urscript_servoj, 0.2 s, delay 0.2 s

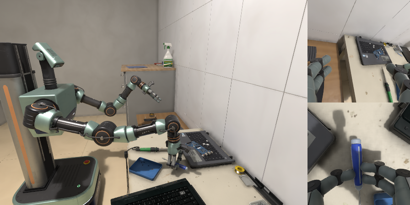R joints 69 12 34 4 -97 125, 715 -363 23, 12 -2 -99, -70 -71 -7, 9, tips 0 -14 129, 12 11 130, -12 12 130. L joints 54 5 89 36 -91 102, 721 145 231, 67 -52 -54, -27 -84 47, 108, tips 0 63 146, 12 -62 147, -12 -62 147. Torso joints 243. Camera 486 -1007 575, 16 94 -30, 98 -17 -1
servoj([1.2111, 0.2026, 0.6016, 0.0749, -1.6880, 2.1856]) # right
rq_move(238) # right
set_thumb([0.000, -0.014, 0.129]) # right
set_index([0.012, 0.011, 0.130]) # right
set_middle([-0.012, 0.012, 0.130]) # right
servoj([0.9370, 0.0823, 1.5472, 0.6294, -1.5860, 1.7761]) # left
rq_move(36) # left
set_thumb([0.000, 0.063, 0.146]) # left
set_index([0.012, -0.062, 0.147]) # left
set_middle([-0.012, -0.062, 0.147]) # left
set_torso([0.243])

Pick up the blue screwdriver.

servoj([1.2214, 0.1411, 0.6921, 0.1667, -1.7165, 2.1184]) # right
rq_move(255) # right
set_thumb([0.000, 0.001, 0.119]) # right
set_index([0.012, -0.001, 0.123]) # right
set_middle([-0.012, -0.001, 0.123]) # right
servoj([0.9424, 0.0433, 1.5203, 0.6499, -1.6470, 1.7955]) # left
rq_move(85) # left
set_thumb([0.000, 0.054, 0.145]) # left
set_index([0.012, -0.045, 0.146]) # left
set_middle([-0.012, -0.045, 0.146]) # left
